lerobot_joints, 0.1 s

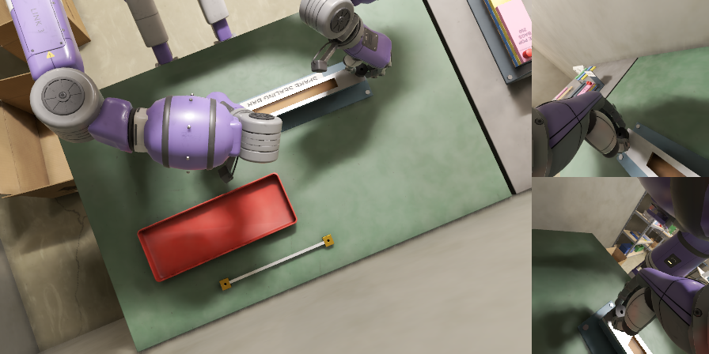R joints 123 8 -100 74 121 -109 -136, 442 -17 77, 0 -1 -100, -92 -40 0, 20, tips 13 29 124, 21 62 125, 4 65 125, -13 60 122. L joints 139 64 -117 130 59 -99 125, 446 306 78, 1 0 -100, -50 -86 -1, 20, tips 15 -30 124, 21 -64 124, 4 -66 125, -12 -62 122. Torso joints 385. Base. Camera 649 -2 933, -8 4 -100, 38 92 1
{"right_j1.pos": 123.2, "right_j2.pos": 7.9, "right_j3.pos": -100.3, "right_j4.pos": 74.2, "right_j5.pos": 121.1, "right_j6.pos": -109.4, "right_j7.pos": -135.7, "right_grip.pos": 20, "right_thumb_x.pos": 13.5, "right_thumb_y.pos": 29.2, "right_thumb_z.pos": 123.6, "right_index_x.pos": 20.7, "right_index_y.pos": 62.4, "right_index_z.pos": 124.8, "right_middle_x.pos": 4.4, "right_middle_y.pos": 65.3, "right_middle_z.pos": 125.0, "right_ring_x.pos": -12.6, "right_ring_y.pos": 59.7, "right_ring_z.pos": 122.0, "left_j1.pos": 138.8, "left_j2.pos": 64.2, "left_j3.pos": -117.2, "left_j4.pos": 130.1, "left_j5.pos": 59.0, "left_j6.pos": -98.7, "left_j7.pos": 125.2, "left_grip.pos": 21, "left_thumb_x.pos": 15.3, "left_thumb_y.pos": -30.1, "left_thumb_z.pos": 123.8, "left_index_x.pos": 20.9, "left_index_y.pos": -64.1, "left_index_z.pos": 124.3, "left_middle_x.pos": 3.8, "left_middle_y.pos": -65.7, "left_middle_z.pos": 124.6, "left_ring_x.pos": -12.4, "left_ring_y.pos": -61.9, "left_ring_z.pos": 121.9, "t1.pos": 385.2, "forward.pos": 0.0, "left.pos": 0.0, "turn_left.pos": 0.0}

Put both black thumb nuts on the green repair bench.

{"right_j1.pos": 123.3, "right_j2.pos": 7.9, "right_j3.pos": -100.2, "right_j4.pos": 74.1, "right_j5.pos": 121.2, "right_j6.pos": -109.6, "right_j7.pos": -135.7, "right_grip.pos": 5, "right_thumb_x.pos": 13.9, "right_thumb_y.pos": 42.6, "right_thumb_z.pos": 120.0, "right_index_x.pos": 20.2, "right_index_y.pos": 54.2, "right_index_z.pos": 122.3, "right_middle_x.pos": 3.8, "right_middle_y.pos": 60.7, "right_middle_z.pos": 123.0, "right_ring_x.pos": -12.6, "right_ring_y.pos": 59.6, "right_ring_z.pos": 122.1, "left_j1.pos": 138.8, "left_j2.pos": 64.2, "left_j3.pos": -117.2, "left_j4.pos": 130.0, "left_j5.pos": 59.4, "left_j6.pos": -98.7, "left_j7.pos": 124.8, "left_grip.pos": 5, "left_thumb_x.pos": 15.4, "left_thumb_y.pos": -39.5, "left_thumb_z.pos": 121.3, "left_index_x.pos": 20.6, "left_index_y.pos": -58.2, "left_index_z.pos": 122.6, "left_middle_x.pos": 4.1, "left_middle_y.pos": -62.3, "left_middle_z.pos": 123.3, "left_ring_x.pos": -12.5, "left_ring_y.pos": -62.6, "left_ring_z.pos": 121.9, "t1.pos": 385.2, "forward.pos": -0.1, "left.pos": 0.1, "turn_left.pos": 0.0}
